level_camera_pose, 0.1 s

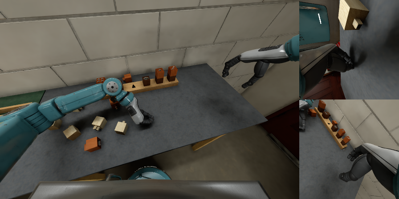R 329 256 295, 0 100 0, -56 0 83, 59, tips 15 9 124, 21 84 125, 4 84 125. L 1 440 228, 65 71 28, -25 -15 96, 0, tips 15 -43 124, 22 -53 125, 4 -50 125. Base. Camera 459, 0 79 61, 100 0 0
R582564324500600500444500583059t500500500i500500500m500500500 L500610307565571528475485596000t500500500i500500500m500500500 B500500500

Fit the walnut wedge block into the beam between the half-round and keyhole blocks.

Ri500499500 L500610307564571528475485596000t500496498i499501500
